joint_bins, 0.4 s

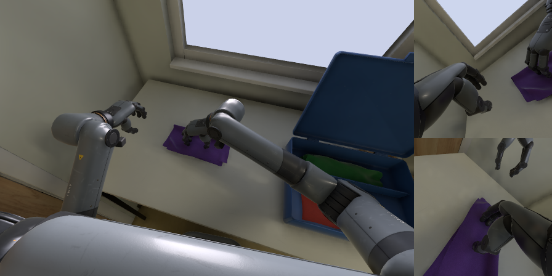R joints 37 20 -56 99 51 -63 -15, 472 113 817, 0 1 -100, 15 99 1, 52, tips 17 12 124, 27 81 125, 6 81 125, -16 81 121. L joints -20 16 6 139 23 -65 -2, 463 318 915, 30 -3 -95, -95 11 -30, 40, tips 16 -19 123, 26 -75 125, 6 -75 125, -15 -75 121. Torso joints 656. Base. Head 10 56. Camera 119 12 1398, 55 10 -83, 17 -99 0

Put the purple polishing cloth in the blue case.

128 128 128 128 128 128 128 111 128 132 128 128 124 128 128 124 128 128 124 128 128 128 128 128 128 128 128 106 128 128 128 128 128 128 128 128 128 128 128 128 128 128 128 128 128 128
